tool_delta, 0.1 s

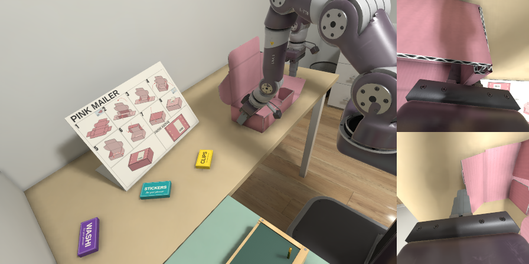R 370 539 998, -2 100 -2, -70 -3 -71, 0. L 95 579 744, -40 86 32, -69 -5 -72, 15. Base. Camera 605, -10 64 77, 99 15 0

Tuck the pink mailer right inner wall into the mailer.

R499474518482500500500 L504502508498498501495 B500500500
